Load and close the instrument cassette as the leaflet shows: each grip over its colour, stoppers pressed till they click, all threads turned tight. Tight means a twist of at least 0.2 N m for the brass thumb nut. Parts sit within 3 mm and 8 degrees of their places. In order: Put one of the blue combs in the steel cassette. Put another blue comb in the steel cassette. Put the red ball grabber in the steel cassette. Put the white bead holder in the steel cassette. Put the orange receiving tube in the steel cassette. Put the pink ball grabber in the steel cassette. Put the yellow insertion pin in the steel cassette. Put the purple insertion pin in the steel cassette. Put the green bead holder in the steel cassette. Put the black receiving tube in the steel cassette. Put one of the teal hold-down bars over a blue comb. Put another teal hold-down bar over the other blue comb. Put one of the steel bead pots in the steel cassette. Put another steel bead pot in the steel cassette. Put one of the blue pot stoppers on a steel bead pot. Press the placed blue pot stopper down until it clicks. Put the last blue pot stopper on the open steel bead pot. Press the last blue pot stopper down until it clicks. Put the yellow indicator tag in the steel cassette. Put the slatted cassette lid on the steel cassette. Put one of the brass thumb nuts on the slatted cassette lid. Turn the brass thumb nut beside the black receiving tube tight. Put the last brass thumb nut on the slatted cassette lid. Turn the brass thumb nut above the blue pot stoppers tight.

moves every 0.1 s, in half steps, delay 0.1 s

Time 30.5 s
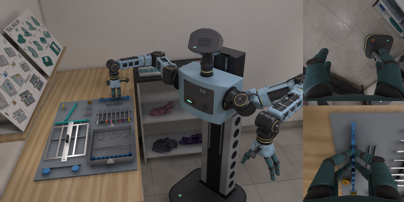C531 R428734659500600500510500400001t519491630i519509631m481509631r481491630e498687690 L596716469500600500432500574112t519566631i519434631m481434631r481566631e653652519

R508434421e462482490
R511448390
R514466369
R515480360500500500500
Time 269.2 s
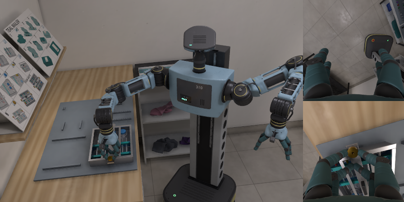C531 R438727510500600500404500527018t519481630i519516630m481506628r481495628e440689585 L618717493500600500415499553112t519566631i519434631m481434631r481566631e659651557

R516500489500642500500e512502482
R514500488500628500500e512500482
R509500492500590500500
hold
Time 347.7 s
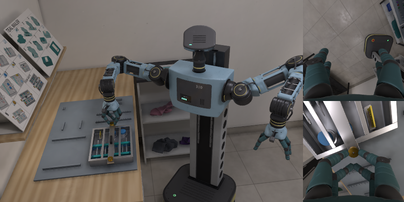C531 R432727580501600500404501529021t517482631i519519631m481507627r481493627e439677656 L617716493500600500415500553112t519566631i519434631m481434631r481566631e659651557

Rt501494500i500505500m500510502r500489502
Rt501496500i500503500m500512503r500488503
Rt501499500i500501500m500510503r500489503
R501498502m500507502r500493502
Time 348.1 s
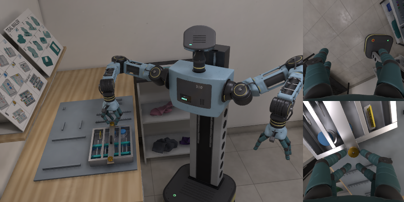C531 R432727580501600500404501529031t518476631i519524631m481517629r481483629e439677656 L617716493500600500415500553112t519566631i519434631m481434631r481566631e659651557

R501488502m500504502r500496502
R501474502t500494500i500506500m500509501r500491501
R502452496t500493500i500507500m500509501r500491501
R501432487m500508500
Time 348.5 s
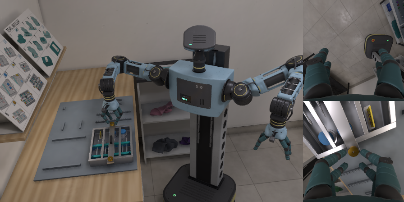C531 R432725580501600500404501529036t518474631i519526631m481525631r481475631e439677656 L617716493500600500415500553112t519566631i519434631m481434631r481566631e659651557

R503422466
R503424449r500498500
R504440446e463556409
R504458456e475528425
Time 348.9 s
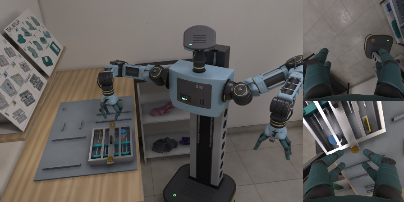C531 R432715576501600499404501529044t518470631i519530631m481530631r481470631e435683649 L617716494500600500415500553112t519566631i519434631m481434631r481566631e659651557

R503474473e486504456
Re494498477
hold
hold
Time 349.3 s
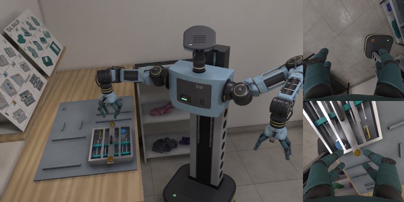C531 R433709570501600500404501529044t518470631i519530631m481531631r481470631e432687639 L617716493500600500415500553112t519566631i519434631m481434631r481566631e659651557

hold
hold
hold
hold
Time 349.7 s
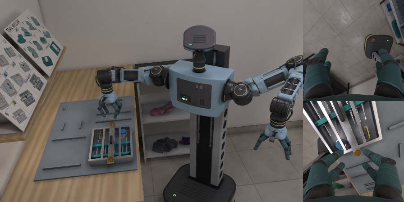C531 R433709570501600500404501529044t518470631i519530631m481531631r481470631e432687639 L617716493500600500415500553112t519566631i519434631m481434631r481566631e659651557

hold
hold
hold
hold
